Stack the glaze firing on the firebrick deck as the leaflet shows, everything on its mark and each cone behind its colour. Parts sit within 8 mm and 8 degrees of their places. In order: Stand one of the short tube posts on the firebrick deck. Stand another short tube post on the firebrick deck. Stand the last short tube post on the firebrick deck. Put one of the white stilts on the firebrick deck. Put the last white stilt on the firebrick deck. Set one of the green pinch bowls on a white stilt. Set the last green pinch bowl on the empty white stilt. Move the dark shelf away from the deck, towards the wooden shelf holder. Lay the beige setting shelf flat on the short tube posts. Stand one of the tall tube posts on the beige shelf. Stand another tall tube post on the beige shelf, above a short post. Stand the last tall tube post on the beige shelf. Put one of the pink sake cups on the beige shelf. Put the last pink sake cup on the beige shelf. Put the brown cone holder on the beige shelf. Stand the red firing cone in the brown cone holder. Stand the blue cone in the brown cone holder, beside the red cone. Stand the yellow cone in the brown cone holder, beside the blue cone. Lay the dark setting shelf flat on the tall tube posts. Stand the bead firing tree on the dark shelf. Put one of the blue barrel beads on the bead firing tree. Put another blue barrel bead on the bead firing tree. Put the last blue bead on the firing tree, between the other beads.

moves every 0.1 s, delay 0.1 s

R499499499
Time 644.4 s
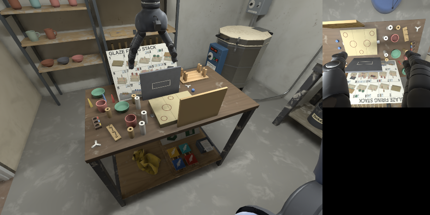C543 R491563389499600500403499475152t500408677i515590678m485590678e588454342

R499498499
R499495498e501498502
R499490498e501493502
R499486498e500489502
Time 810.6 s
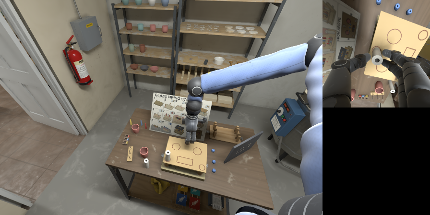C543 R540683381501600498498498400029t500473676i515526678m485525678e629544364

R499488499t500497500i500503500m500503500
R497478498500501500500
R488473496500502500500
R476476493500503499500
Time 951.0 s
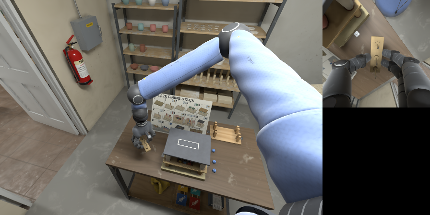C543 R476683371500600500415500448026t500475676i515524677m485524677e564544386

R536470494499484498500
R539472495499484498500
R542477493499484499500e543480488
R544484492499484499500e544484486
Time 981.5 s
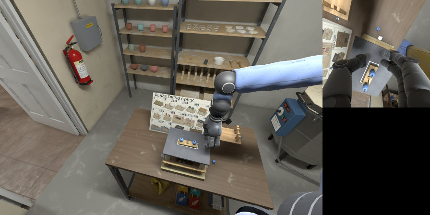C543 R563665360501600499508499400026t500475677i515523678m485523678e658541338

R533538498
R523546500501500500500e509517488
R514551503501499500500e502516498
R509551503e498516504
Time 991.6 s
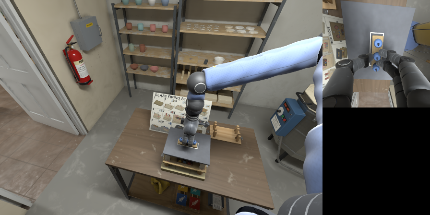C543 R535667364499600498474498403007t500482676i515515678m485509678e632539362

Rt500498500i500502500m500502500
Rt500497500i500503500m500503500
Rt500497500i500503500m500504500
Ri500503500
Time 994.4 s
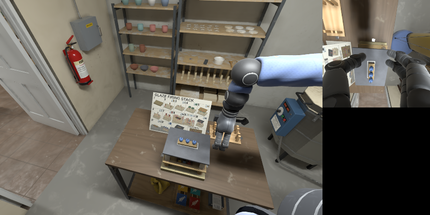C543 R566647351499600498475498403056t500460676i515538678m485538678e666537328

hold
hold
hold
hold
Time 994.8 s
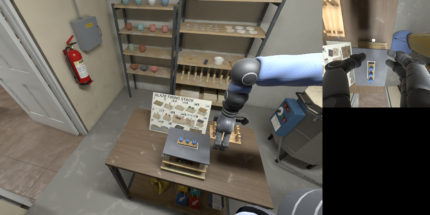C543 R566647351499600498475498403056t500460676i515538678m485538678e666537328

hold
hold
hold
R499499498
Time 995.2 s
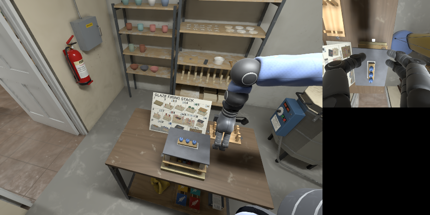C543 R566647351499600498475498403056t500460676i515538678m485538678e666537328

done
